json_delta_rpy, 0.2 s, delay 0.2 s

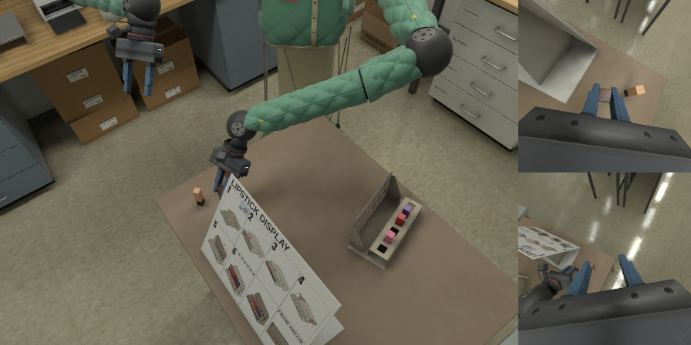R 736 -383 1253, 63 -11 -77, -18 -98 0, 50. L 843 -185 964, 53 -31 -79, -50 -86 0, 19. Base. Camera 1461 97 1931, -58 -15 -80, -14 99 -8

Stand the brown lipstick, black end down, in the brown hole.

{"left": {"position": {"x": -7.6, "y": 9.3, "z": 44.8}, "grip": 0.00}}
